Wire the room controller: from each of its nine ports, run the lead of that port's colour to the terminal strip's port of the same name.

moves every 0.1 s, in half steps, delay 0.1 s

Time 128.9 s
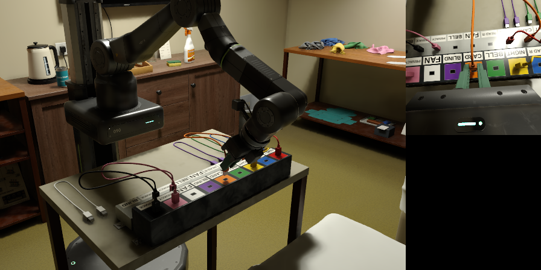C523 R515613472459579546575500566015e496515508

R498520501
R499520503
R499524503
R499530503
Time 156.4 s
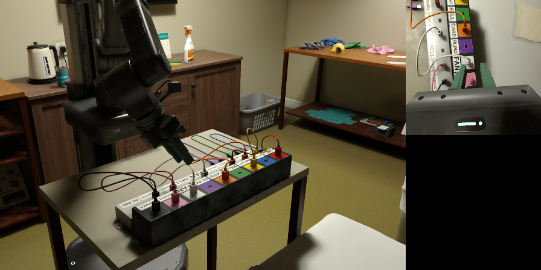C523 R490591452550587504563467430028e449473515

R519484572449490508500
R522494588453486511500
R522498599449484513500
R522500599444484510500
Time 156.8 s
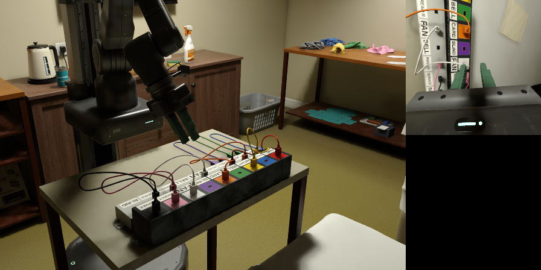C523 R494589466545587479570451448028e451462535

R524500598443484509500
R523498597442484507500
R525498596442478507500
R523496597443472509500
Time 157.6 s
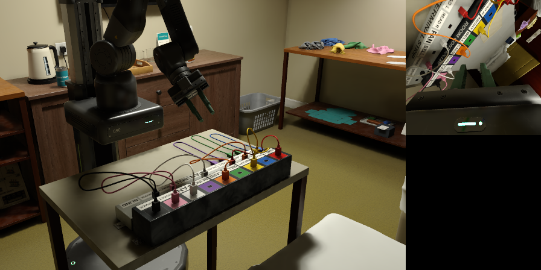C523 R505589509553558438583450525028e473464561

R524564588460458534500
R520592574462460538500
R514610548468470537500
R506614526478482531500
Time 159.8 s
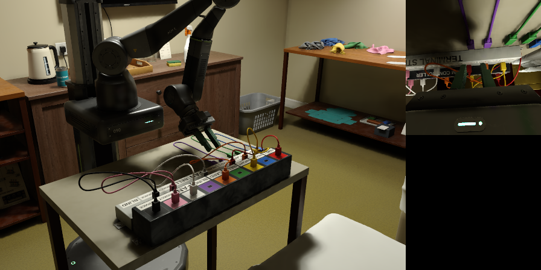C523 R509630528554558439575500566028e522515575

R498548501
R496526502
R498510501
hold
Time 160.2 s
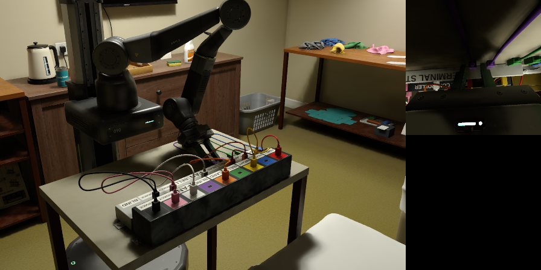C523 R509637528555557439574500567028e526524576

hold
R497498499500500500472
hold
hold
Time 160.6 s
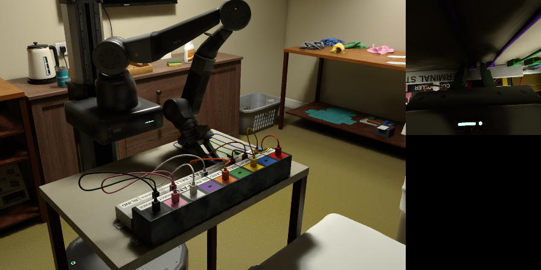C523 R509637528555557439574500567016e526524575

hold
hold
hold
R498482501502500499500
R495462498506500500500
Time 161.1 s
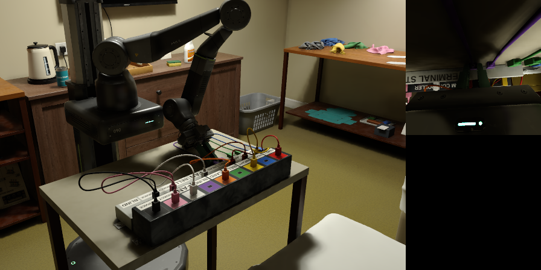C523 R509636528555558439574500567015e525523575

R485440489518502508500
R471428477528504516500
R445434456537508521500
R421450435543514525500
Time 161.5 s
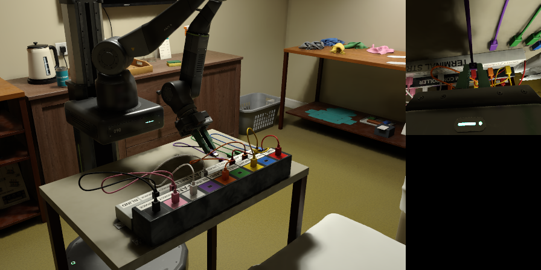C523 R503623523546573450577495564015e507492560

R407472422548524526500
R403490417549532523500
R404500416553538517500
R406502415555542512500
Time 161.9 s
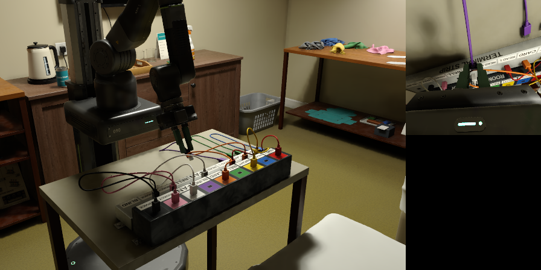C523 R484619505525593473590488543015e474472536

R409504412555534512500
R413504411555520512500
R420502407552498515500
R425500403546482518500
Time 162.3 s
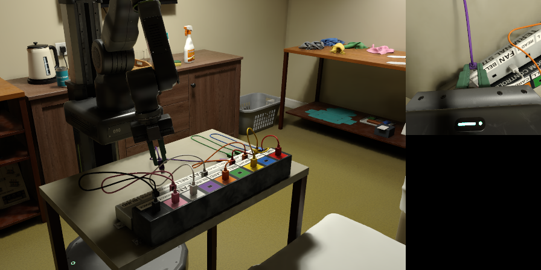C523 R466619486515599508596484524015e456475516

R437500396540470522500
R452500390532462526500
R480502389529456529500
R505502396526452532500
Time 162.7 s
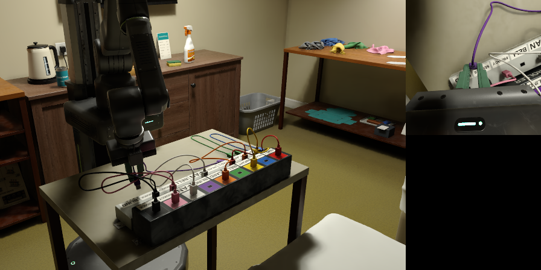C523 R455619462492593535589491544015e455491498

R520502424525456533500
R527500456521464530500
R518500482515478520500
R507500497506490510500
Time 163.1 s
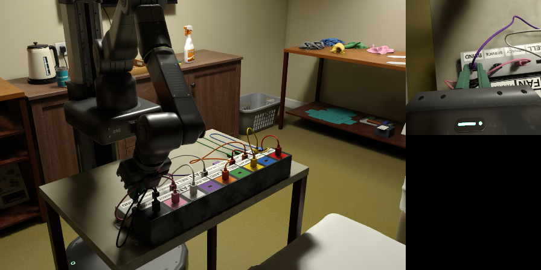C523 R459619450464583543576499565015e466508491

R502500504
hold
hold
hold
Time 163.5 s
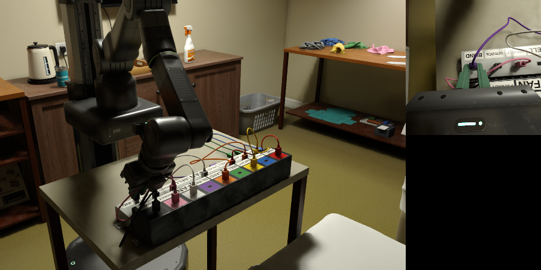C523 R459619450462582543575500566015e466508491

R502510504
R502520506
R502522504
R502522504500498500500
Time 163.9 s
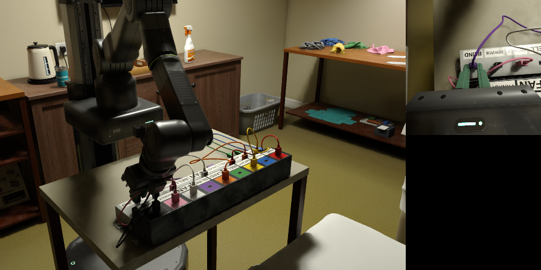C523 R460622450463583542575500566015e467510490

R498526505499500498500
R497528508496500495500
R497532508491500493500
R497534508488500492500
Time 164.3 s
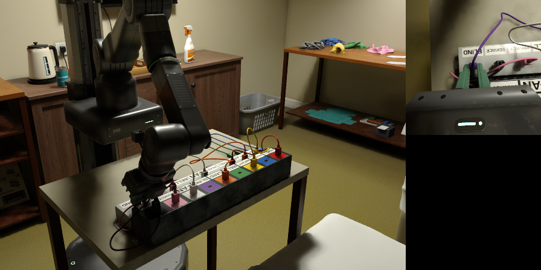C523 R460625450465585540575500566015e467510490

R497534508
hold
R497516508499500498500
R497504508
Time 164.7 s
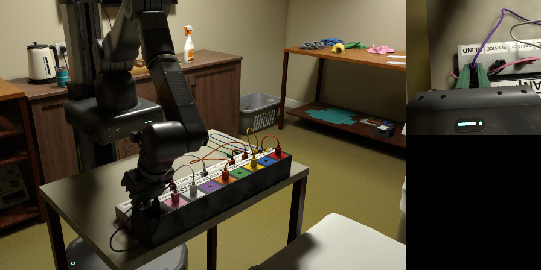C523 R460626449468587537575500566015e466509490

R499502507
hold
hold
hold
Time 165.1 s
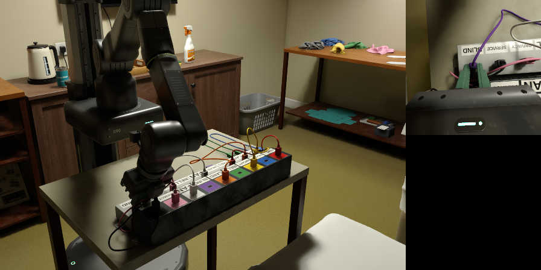C523 R460626449468587537575500566015e466508491

hold
R499502507500500500513
hold
hold
hold
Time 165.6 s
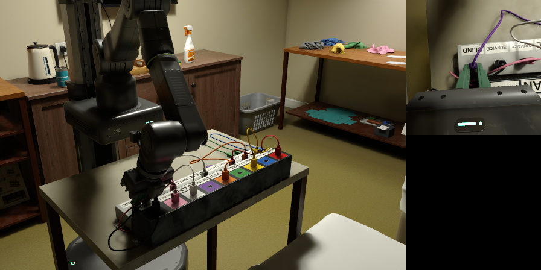C523 R460626449468587537575500566015e466508491

hold
hold
R501492502497500499500
R510470492492498497500
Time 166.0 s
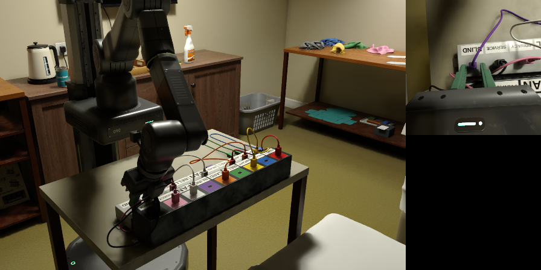C523 R460625449468588536575500566028e466507491

R515440485487496495500
R515410485482494494500
R511394491475484497500
R506390500468472500500
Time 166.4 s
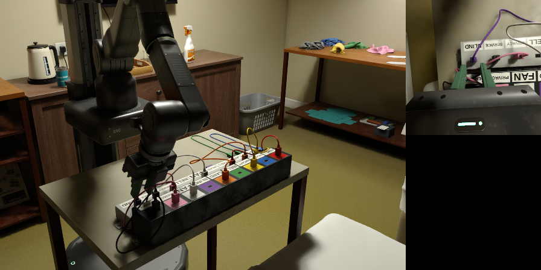C523 R463612446470592525572505569028e464493500

R507398517466462501500
R512412538468454502500
R519438557474448504500
R525470572481444506500
